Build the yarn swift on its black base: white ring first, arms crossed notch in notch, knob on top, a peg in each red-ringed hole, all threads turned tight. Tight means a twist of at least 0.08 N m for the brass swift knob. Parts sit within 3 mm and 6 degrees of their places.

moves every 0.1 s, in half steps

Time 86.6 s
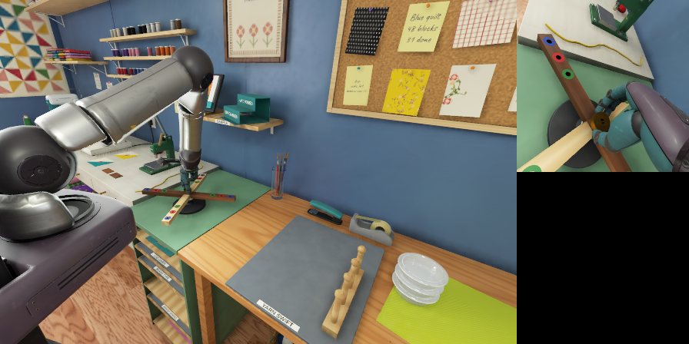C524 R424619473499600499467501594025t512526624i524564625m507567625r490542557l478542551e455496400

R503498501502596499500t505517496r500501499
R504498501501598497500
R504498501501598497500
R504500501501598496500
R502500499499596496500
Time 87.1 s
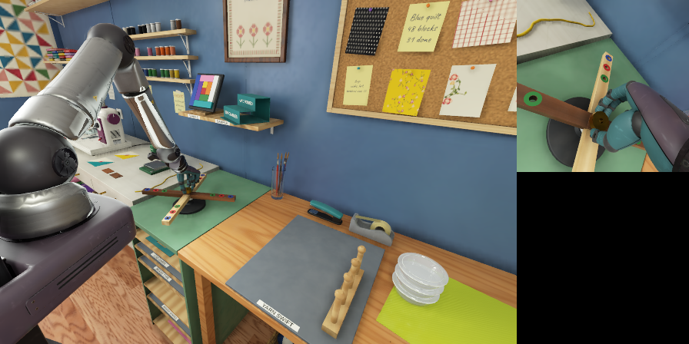C524 R425619473499600499536501593025t517526624i524566625m507566625r490542556l478542551e404488411

R502500499499596498500
R500500500500598500500t498517496m499493498r500501500e242652459
R498498501502604499500e278682447
R496498501501614497500t496518495
R496498499499628496500
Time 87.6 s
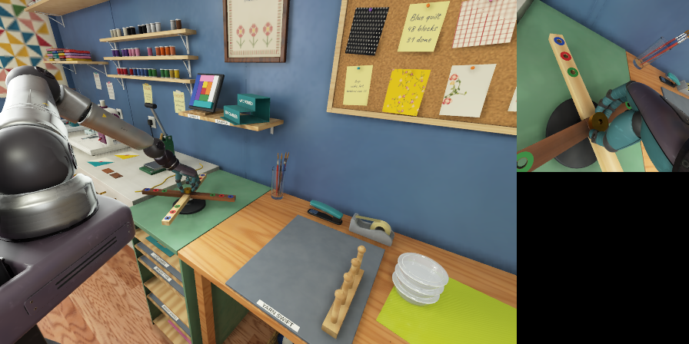C524 R426618473498600500590502544025t517524625i524564625m506564625r490543556l478542551e356515404

R497500499499638496500
R499500496497646497500
R498500494497648497500t503519496i499495499
R497500492496650499500
R497500492496628499500t505519495
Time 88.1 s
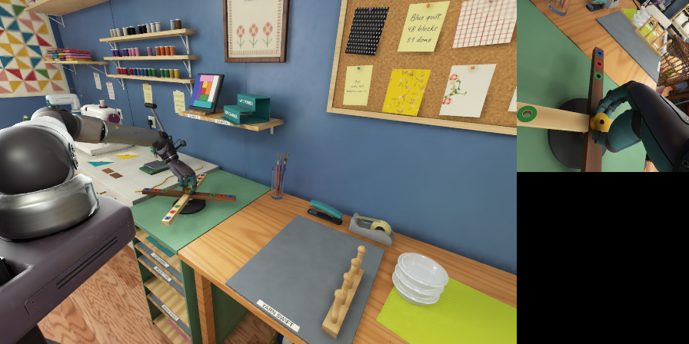C524 R426618473500600502583501445025t512525625i524564625m506566625r490543556l478542551e363536411

R497500492496582501500
R498500494496538501500
hold
hold
hold
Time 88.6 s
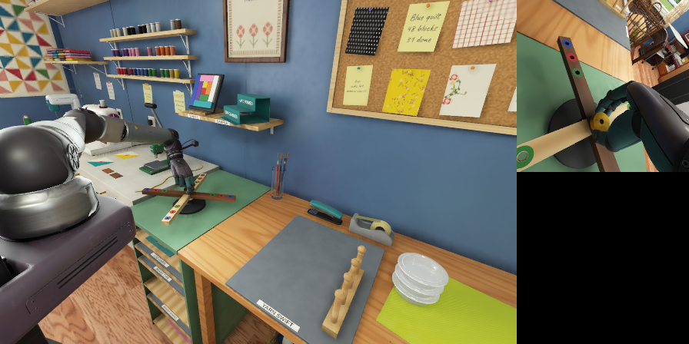C524 R425618473501600501558500419025t513526624i524565625m506566625r490543556l478542551e373538417

Rt504514497m500493498
Rt501505499i500498499m500497499
Rt500499500i500501500m500501500
Rt500497500i500503500m500503500
Rt500496500i500505500m500505500
Rt501493500i500510500m500509500r500500503l500500502
